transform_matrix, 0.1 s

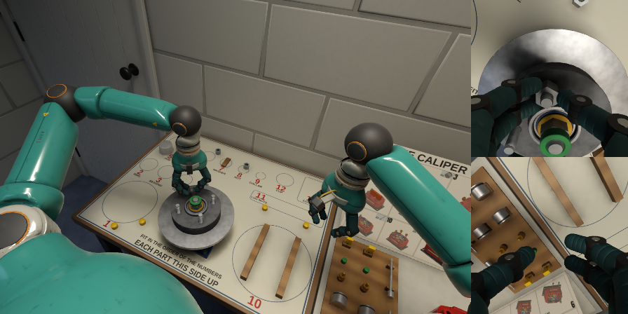R 423 -267 210, -1 0 -100, 55 84 -1, 28, tips 0 -23 145, 12 22 146, -12 22 146. L 430 103 131, 0 0 -100, 54 -84 0, 13, tips 0 15 145, 12 -15 146, -12 -16 147. Base. Camera 24 -195 710, 68 28 -67, 42 -91 5
right matrix: -0.837 0.548 -0.005 0.423 0.548 0.837 -0.003 -0.267 0.003 -0.005 -1.000 0.210; gripper: 0.028; thumb: 0.000 -0.023 0.145; index: 0.012 0.022 0.146; middle: -0.012 0.022 0.146
left matrix: 0.842 0.539 0.000 0.430 0.539 -0.842 0.004 0.103 0.002 -0.004 -1.000 0.131; gripper: 0.013; thumb: 0.000 0.015 0.145; index: 0.012 -0.015 0.146; middle: -0.012 -0.016 0.147
base: 0.000 0.000 0.000

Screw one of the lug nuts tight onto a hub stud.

right matrix: -0.836 0.548 -0.005 0.424 0.548 0.836 -0.003 -0.267 0.002 -0.005 -1.000 0.211; thumb: 0.000 -0.022 0.145
left matrix: 0.998 0.059 0.001 0.429 0.059 -0.998 0.004 0.102 0.002 -0.004 -1.000 0.131; gripper: 0.000; thumb: 0.000 0.007 0.142; index: 0.012 -0.010 0.144; middle: -0.012 -0.009 0.144
